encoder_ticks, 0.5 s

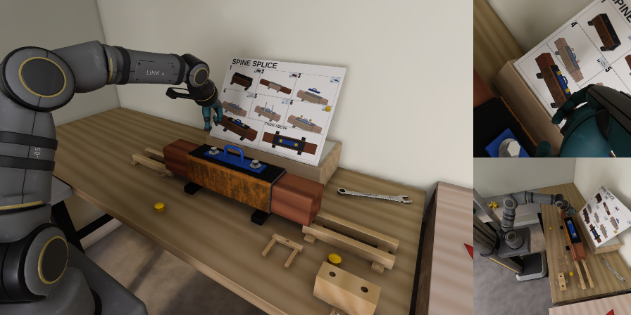R joints -37 27 -43 82 33 43 -25, 598 70 1031, 0 0 -100, 98 17 0, 15, tips 14 20 90, 14 59 91, 5 37 62. Torso joints 510. Base. Camera 18 -418 1348, 72 50 -48, 57 -82 -2
1628,2354,1557,2987,2427,2537,1766,15,14,20,90,14,59,91,5,37,62,510,0,0,2048

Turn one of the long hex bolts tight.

1805,2381,1714,2955,2570,2612,1402,12,14,21,90,14,57,91,5,37,62,510,0,0,2048
